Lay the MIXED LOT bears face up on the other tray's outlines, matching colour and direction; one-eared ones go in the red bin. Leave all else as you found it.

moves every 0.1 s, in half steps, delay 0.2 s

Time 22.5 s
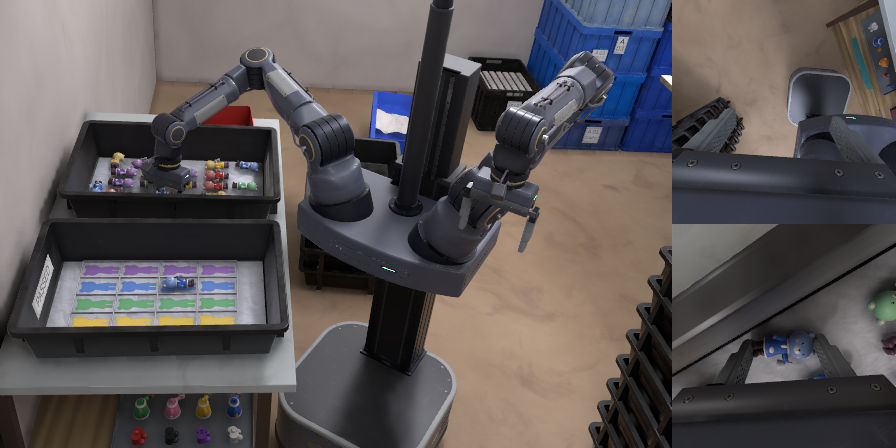C536 R415790652495599487406500534070e470711714 L595705530500600500413500550110e642648593

R501388489500492500500
R502384480500488500500e504446486
R502402464500486500500e489460478
R500434446500486500500
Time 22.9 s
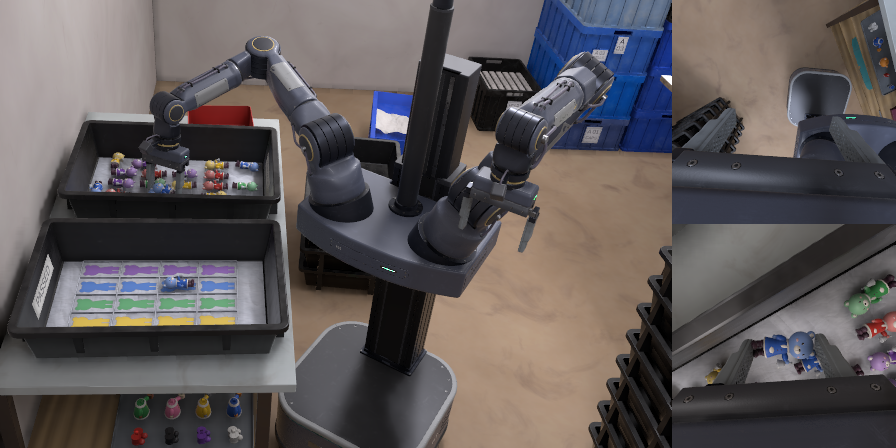C536 R415771651495599487405500531070e472699712 L596705530500600500413500550110e642648593

R498466417500486500500
R497488394500486500500
R497498380500484500500e423510431
R495500374500482500500e422514421
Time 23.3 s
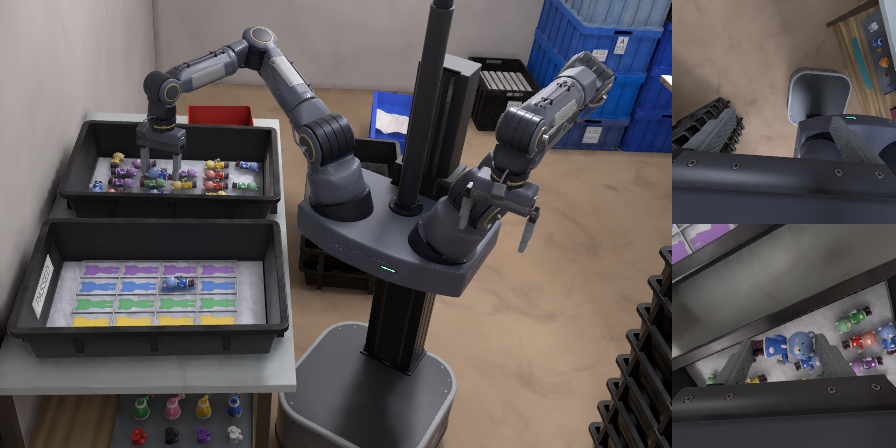C536 R414759637497599487402500521070e463695703 L596705530500600500413500550110e642648593

R495500366498480501500e422514409
R496500370498482501500e431514404
R498506369498482501500e436522398
R498518375500482500500e444530398
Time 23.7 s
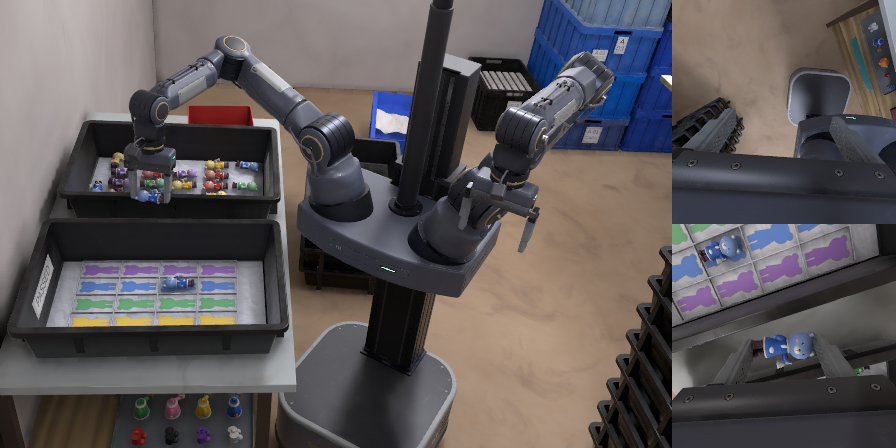C536 R413759610499599486400500507070e447698685 L595705530500600500413500550110e642648593

R499542385498482501500
R498568404499484502500
R499586434499486502500
R500590460498490501500
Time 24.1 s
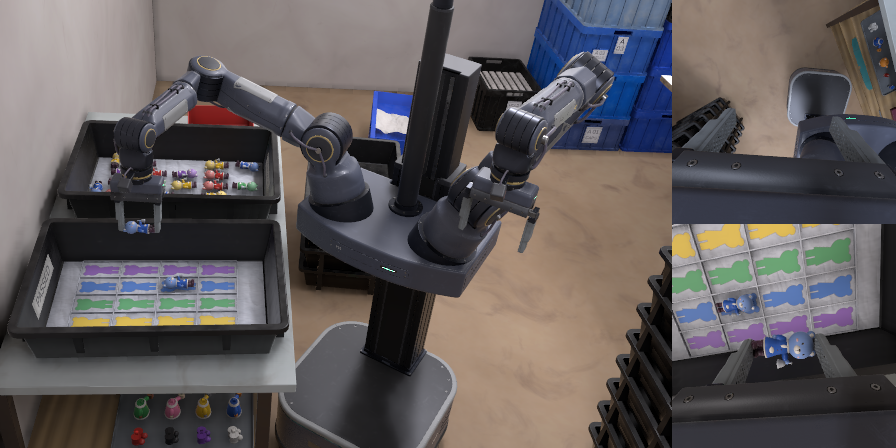C536 R413766584501599486400501495070e437706664 L595705530500600500413500550110e642648593

R501574483
R501546496
R502522501
hold
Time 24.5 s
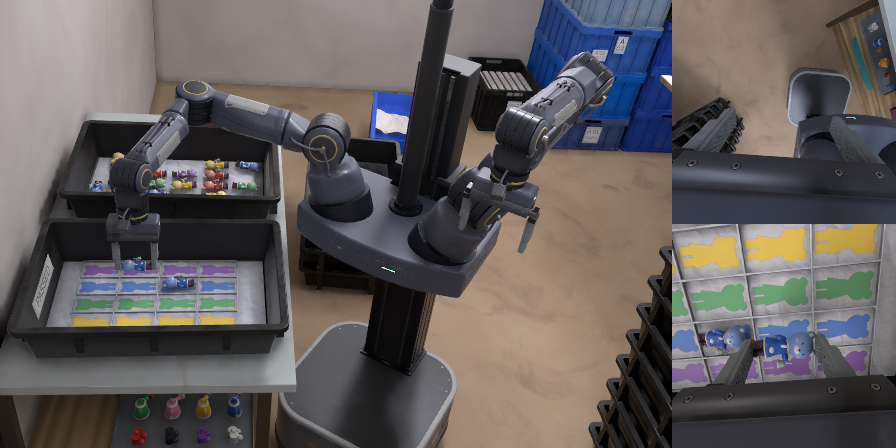C536 R412782576502599486401500489070e434715659 L595705530500600500413500550110e642648593

R501498502
hold
R501502502
R502520501
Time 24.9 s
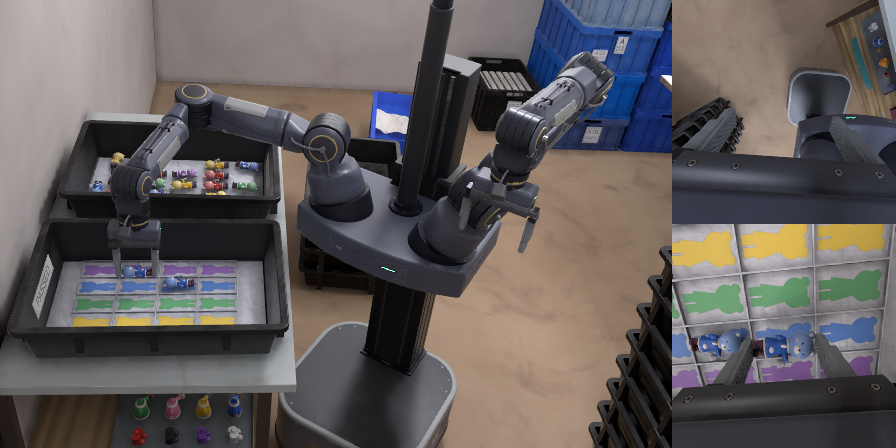C536 R412784576502599486401500489070e434716659 L595705530500600500413500550110e642648593

R502538501
R502538501
R502526501501500502511
R502512501
